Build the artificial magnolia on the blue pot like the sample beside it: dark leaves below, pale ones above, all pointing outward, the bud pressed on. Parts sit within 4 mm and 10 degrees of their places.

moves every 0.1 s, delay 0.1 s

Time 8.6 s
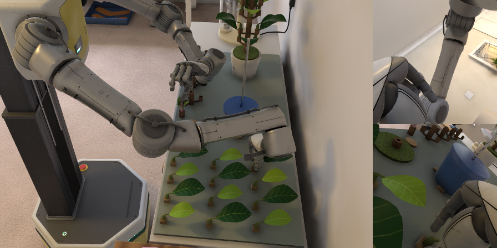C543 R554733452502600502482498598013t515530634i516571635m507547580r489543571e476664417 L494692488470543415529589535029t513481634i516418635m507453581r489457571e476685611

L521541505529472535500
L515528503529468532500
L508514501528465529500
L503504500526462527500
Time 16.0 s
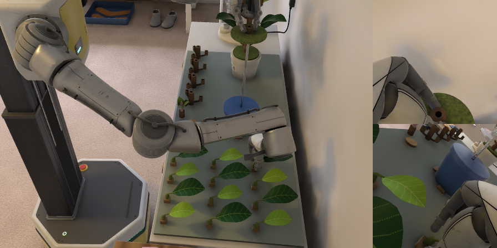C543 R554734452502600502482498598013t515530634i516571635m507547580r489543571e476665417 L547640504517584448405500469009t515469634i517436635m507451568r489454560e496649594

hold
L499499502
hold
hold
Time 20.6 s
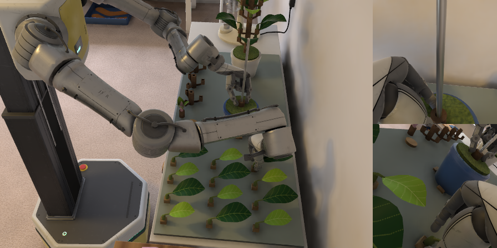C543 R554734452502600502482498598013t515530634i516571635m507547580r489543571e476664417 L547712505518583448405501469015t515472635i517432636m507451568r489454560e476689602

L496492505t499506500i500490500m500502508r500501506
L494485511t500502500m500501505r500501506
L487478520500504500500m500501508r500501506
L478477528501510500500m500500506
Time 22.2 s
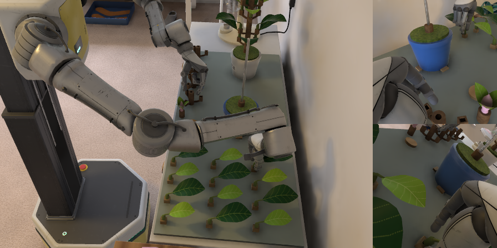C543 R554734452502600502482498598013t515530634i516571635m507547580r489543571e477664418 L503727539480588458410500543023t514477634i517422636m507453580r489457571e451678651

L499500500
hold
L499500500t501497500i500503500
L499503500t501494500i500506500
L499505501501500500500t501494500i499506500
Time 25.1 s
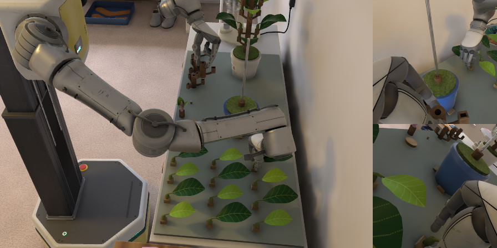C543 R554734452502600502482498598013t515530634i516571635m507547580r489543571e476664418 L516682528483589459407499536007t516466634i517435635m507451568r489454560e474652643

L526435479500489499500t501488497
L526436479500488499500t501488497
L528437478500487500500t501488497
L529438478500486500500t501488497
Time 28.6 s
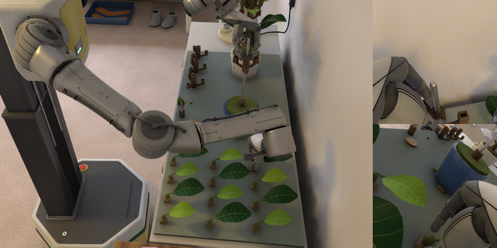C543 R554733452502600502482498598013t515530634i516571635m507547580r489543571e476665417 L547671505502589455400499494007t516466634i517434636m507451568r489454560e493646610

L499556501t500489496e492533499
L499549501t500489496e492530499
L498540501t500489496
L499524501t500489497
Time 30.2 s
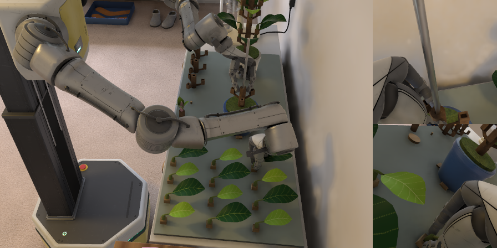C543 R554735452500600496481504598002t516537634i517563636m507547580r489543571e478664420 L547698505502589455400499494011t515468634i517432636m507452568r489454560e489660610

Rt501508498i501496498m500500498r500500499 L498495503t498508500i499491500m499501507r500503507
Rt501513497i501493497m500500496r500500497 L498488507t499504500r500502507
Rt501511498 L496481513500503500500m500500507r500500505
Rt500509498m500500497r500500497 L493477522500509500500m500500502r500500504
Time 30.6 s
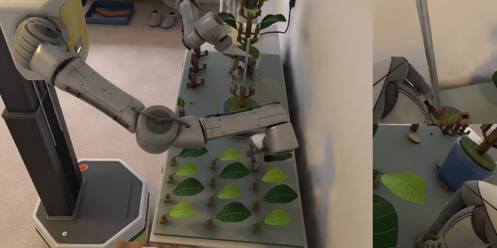C543 R554735452500600496481504598000t517539634i517562635m507547578r489543569e478664420 L547695506502589455400499494023t514476634i516422636m507453574r489457568e489658613

Rt500509498i501492498m500500497r500500497 L485481533499516500500m500500502e489478542
Rt500508497m500500497r500500497 L476490545499522500500m500500502
R498494502t500508497m500500497r500500497 L467502553499522500500
R498487502t500508497m500500497r500501497 L463512554500518501500m500500502
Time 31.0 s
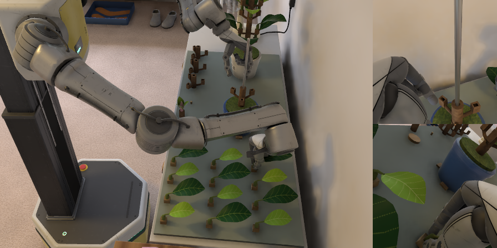C543 R554735452500600496481504598000t517539634i517562635m507547575r489543566e478664420 L541689518493589455401499513023t514476634i516422636m507453577r489457571e485651628

R498474502500499500500t500509498m500500497r500501497 L460520552500513501500m500500502
R498459502500499501500t500508498m500500497r500501497 L460524550500509500500
R499450511500497502500t500508498m500500497r500501498e508475499 L461528549500506500500e456497542
R500448525500494503500t500508498m500500497 L463532548500504501500e457498537
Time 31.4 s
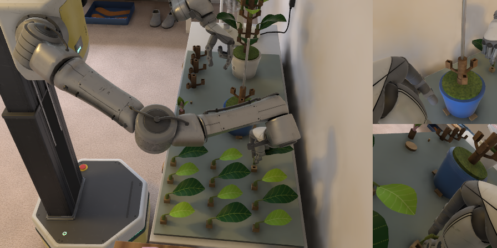C543 R554723453499600496480504598000t517539634i517562635m507548571r489545561e479657417 L524697542485589457406500533023t514476634i516422636m507453580r489457571e464649654

R502453541500492504500t500508498m500501498r500502499 L465535548
R506460553500492504500t500508497i501492497 L467537547
R509465560500492503500t500508497m500501499 L472537539
R510469563501492502500t500508497 L479537527499500500500
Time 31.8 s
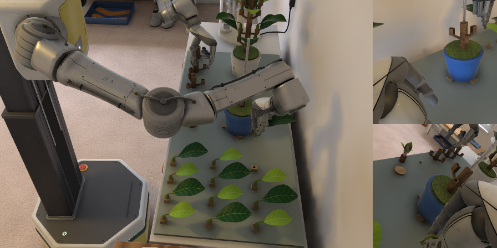C543 R556704471495600496469503595000t517539634i517562635m507549568r489547560e488649430 L510712561483589458407500536023t514476634i516422636m507453580r489457571e445651666

R507472563501490500500t500508498 L488535515
R503473562502487497500t500508498e517480554 L495531506
R496474555503483495500t500508498e512482544 L498522500
R489478543505480494500t500508497e507489530
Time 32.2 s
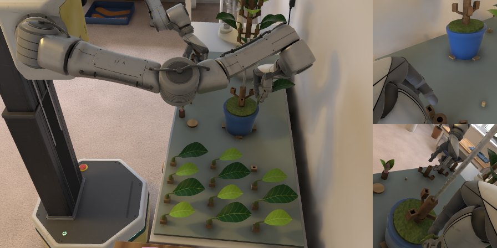C543 R559693497497600497454501589000t517539634i517562635m507549568r489547560e495641450 L506726567483588456407500536023t514476634i516422636m507453580r489457571e440658667

R487489528505482495500t500508497e503497519
R490504514503488497500t500508497 L499498498
R494511505502494498500t499508498
Rt499508498
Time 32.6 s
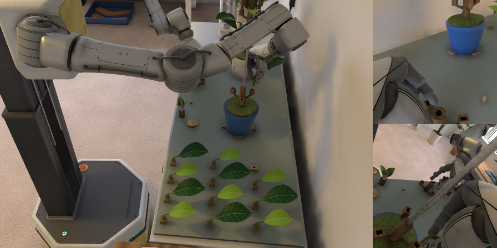C543 R556691508503600502436501577000t517540634i517562635m507549568r489547560e495642454 L506727567483589457407500536023t514476634i516422636m507453580r489457571e440659667

R498501499t499508498
Rt499508497
R498499499t499508497 L498499499
Rt499508497
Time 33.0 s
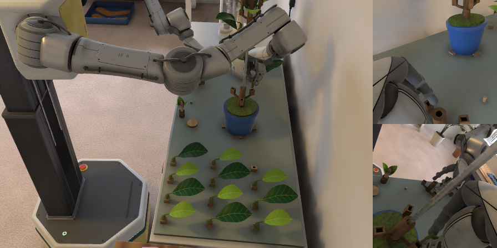C543 R555692509503600502435500576000t517539634i517562635m507549568r489547560e495643453 L506727567483589457407500536023t514476634i516422636m507453580r489457571e440659667

Rt499508498
Rt499508498 L499499497
Rt499508498
Rt499508498
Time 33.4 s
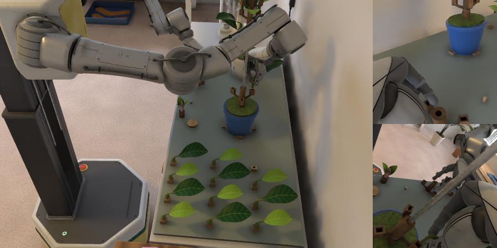C543 R556692509503600502435500576000t517539634i517562635m507549568r489547560e495643453 L506727567483589457407500536023t514476634i516422636m507453580r489457571e440659667

Rt499508497
Rt499508497 L499499499
Rt499508497
R498500498t499508498
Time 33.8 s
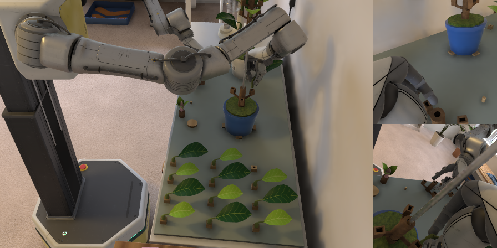C543 R556692509503600502435500576000t517539634i517562635m507549568r489547560e495643453 L506727566483589457407500536023t514476634i516422636m507453580r489457571e440659667

R499502497t499508498
R499504497t499508498
R498505498t499508498
R498505499t499508498
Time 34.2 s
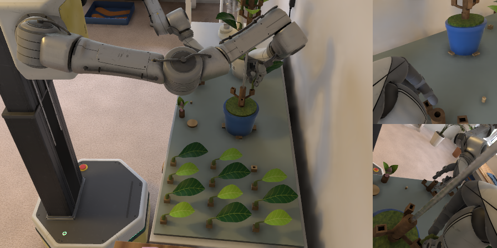C543 R556693508503600502435500576000t517539634i517562635m507549568r489547560e495643453 L506727566483589457407500536023t514476634i516422636m507453580r489457571e440659667

R498504499500500500500t499508497
R498504499t499508497
R498504499t499508497i502492497
R498504500t499508498
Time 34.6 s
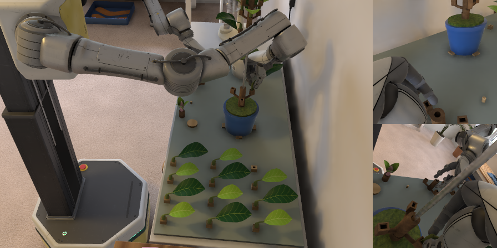C543 R556696508503600502435500576000t517539634i517562635m507549568r489547560e495645454 L506727566483589457407500536023t514476634i516422636m507453580r489457571e440659667

R497504500t499508498
Rt499508498
Rt499508497
Rt499508497
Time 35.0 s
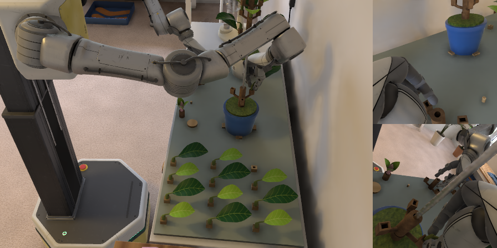C543 R556697508503600502435500576000t517539634i518561635m507549568r489547560e495645454 L506727566483589457407500536023t514476634i516422636m507453580r489457571e440659667

Rt499508497
Rt499508498
Rt499508498
Rt499508498
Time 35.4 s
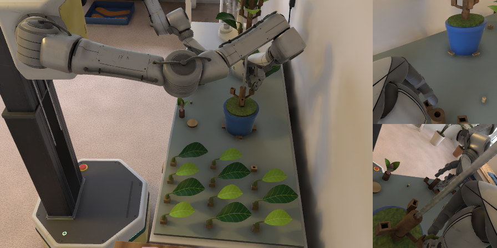C543 R556697508503600502435500576000t517539634i518561635m507549568r489547560e495645454 L506727566483589457407500536023t514476634i516422636m507453580r489457571e440659667

R498500498t499508498i500493498
Rt499508498
Rt499508497
R498499498t499508497i501492497
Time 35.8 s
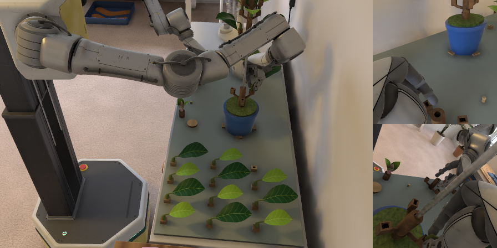C543 R555697508503600502435500576000t517539634i517562635m507549567r489547560e495646454 L506727566483589457407500536023t514476634i516422636m507453580r489457571e440659667

Rt499508497
Rt499508498
Rt499506498i501495498
Rt500502500i500498500
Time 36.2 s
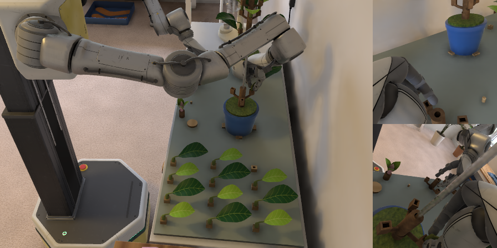C543 R555698508503600502435500576000t517539634i517561635m507549567r489547560e495646453 L506727566483589457407500536023t514476634i516422636m507453580r489457571e440659667

R498500499t500499500i500501500
hold
Ri500501500
Rt500499500i500501500
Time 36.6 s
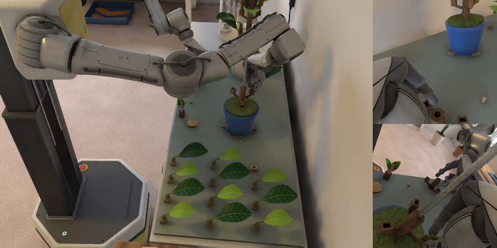C543 R555698508503600502435500576002t516537634i517563635m507549567r489547560e495646454 L506727566483589457407500536023t514476634i516422636m507453580r489457571e440659667

Rt499497500i499504500
Rt499493500i499507500m500500502r500498504
R498497499i499507500m500498508r500499505
R498489499t499495500m500499505r500499506
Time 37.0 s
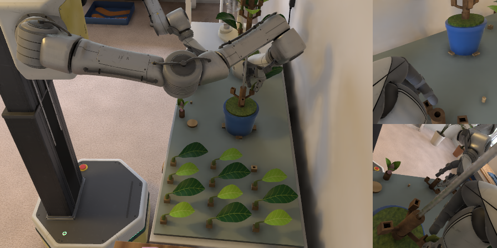C543 R555698508503600502435500576007t516534634i517567635m507549568r489546561e495646454 L506727566483589457407500536023t514476634i516422636m507453580r489457571e440659667

R499482498500501500500m500499507r500499506
R503478494499505502500t500499500m500501504r500499505
R507481485497511504500m499501504r500499504
R508489469497518506500m499500502r500499502
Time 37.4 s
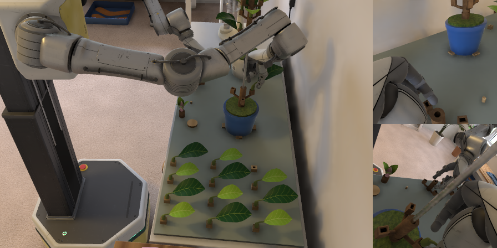C543 R556692507502600502437500578013t515530634i516572635m507547576r489544569e495643453 L506727566483589457407500536023t514476634i516422636m507453580r489457571e440659667

R504500454497523506500m500500502e493501466
R490509442500523502500m500500502e481514431
R475513437502519497500m500500502
R463517438503515494500
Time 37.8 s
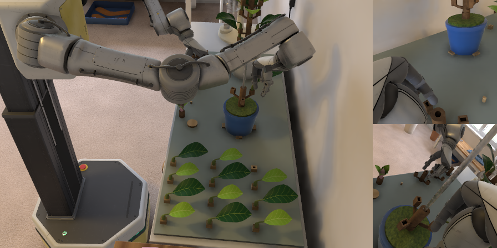C543 R556692487496600499466500594014t515530634i516572635m507548579r489543571e487646427 L506727566483588457407500536023t514476634i516422636m507453580r489457571e440659667

R458520443503511493500
R457524447502508495500
R459528448502505497500
R461532450501503500500e457509460
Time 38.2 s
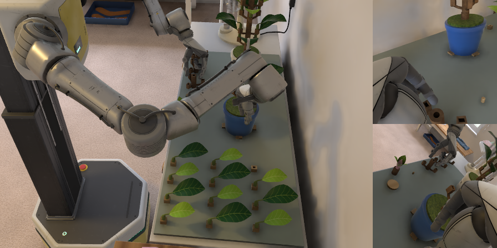C543 R540701464505600501480500598013t515530634i516572635m507547580r489543571e466654399 L505727566483589457407500536023t514476634i516422636m507453580r489457571e440659667

R462534451500501503500
R463537453499498505500
R466539458499497507500
R474540468499497507500
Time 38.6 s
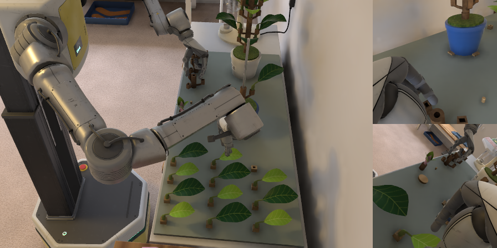C543 R525716444501600502480499598013t515530634i516572635m507547580r489543571e451657388 L506727566483589457407500536023t514476634i516422636m507453580r489457571e440659667

R483539480499497505500
R491534491
R496527498
R499514500 L499499500
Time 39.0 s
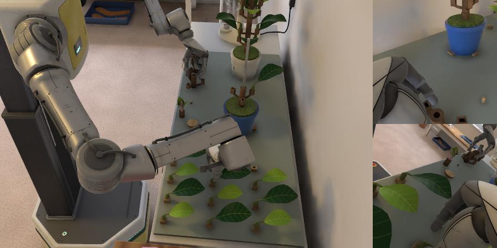C543 R518731436495600501478498597013t515530634i516572635m507547580r489543571e449663389 L506727566483589457407500536023t514476634i516422636m507453580r489457571e440659667

hold
R499499500
hold
hold
hold
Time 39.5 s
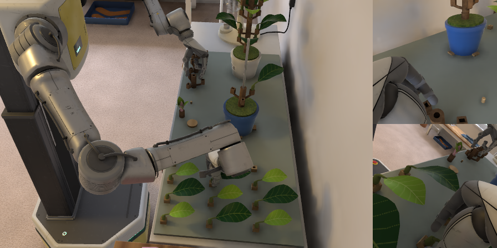C543 R518734437495600501478498597013t515530634i516572635m507547580r489543571e449664389 L506727566483589457407500536023t514476634i516422636m507453580r489457571e440659667

R500499501
R501499502
hold
hold
Ri500501500
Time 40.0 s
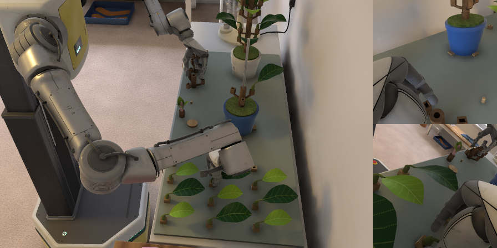C543 R519734437495600501478498597013t515530634i516572635m507547580r489543571e449664389 L506727566483589457407500536023t514476634i516422636m507453580r489457571e440659667

R498501499t501504500i500498500
R498503499t501505500i500496500
hold
Rt501504500i500496500
Rt500504500i500496500
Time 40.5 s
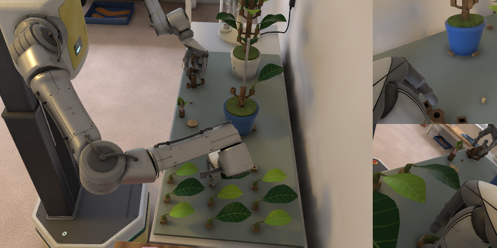C543 R519735437495600501478498597007t516534634i517569635m507547580r489543571e449664389 L506727566483589457407500536023t514476634i516422636m507453580r489457571e440659667

Ri500496500
Rt501504500i501496500
Rt501504500i501496500
R499500500t500499500i500496500
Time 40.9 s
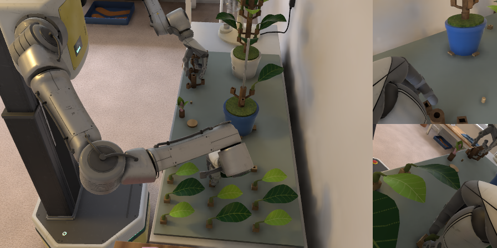C543 R519735437495600501478498597001t516538634i517564635m507547580r489543571e449664389 L506727566483589457407500536023t514476634i516422636m507453580r489457571e440659667

Rt500503499i500497499
Rt501508497i501493497m500500497r500500497
Rt501510497i501493497
Rt501510497i501492497m500500497r500500497
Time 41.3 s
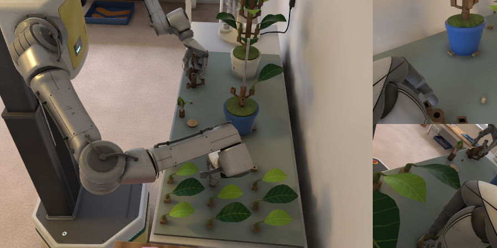C543 R519735437495600501478498597001t517538634i517563635m507547579r489543570e449664389 L506727566483589457407500536023t514476634i516422636m507453580r489457571e440659667

R499497500t500509498i501492498m500500497r500500497
R499492500t500509498m500500497r500500497
R499484501t500509498m500500497r500500497
R499470501t500508497m500500497r500501497e502483495
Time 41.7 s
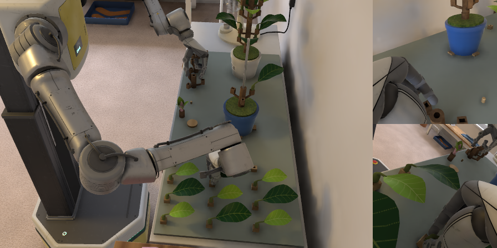C543 R519733437495600501478498597000t517540634i517563635m507548575r489544566e449663389 L506727566483589457407500536023t514476634i516422636m507453580r489457571e440659667

R500458502500504500500
R505447509500516500500t500508497m500500497r500501497
R509445520500529501500
R516448532500537502500t500508497m500500497r500501498
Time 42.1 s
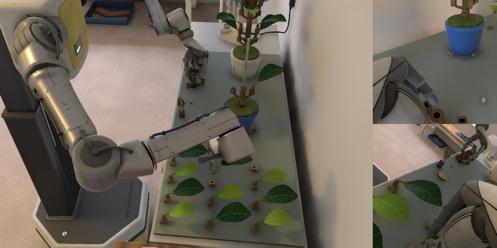C543 R520715439495600501492499600000t517540634i517562635m507548572r489545562e446653384 L506727566483589457407500536023t514476634i516422636m507453580r489457571e440659667

R522456542500540503500t500508497m500500497
R526465549501541503500t500508497r500502499
R528471553502540502500t500508498m500501498
R527476556501538500500
